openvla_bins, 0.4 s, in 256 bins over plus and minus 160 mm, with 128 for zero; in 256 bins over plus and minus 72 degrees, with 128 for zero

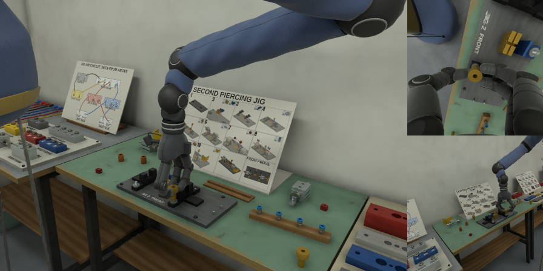R -84 155 935, -3 94 33, 39 -30 87, 20, tips 0 -25 159, 15 18 160, -15 18 159. Base. Camera 521, 2 -94 -34

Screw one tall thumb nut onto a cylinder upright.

128 128 128 130 64 106 48 128 128 128 128 131 128 128 133 128 128 128 128
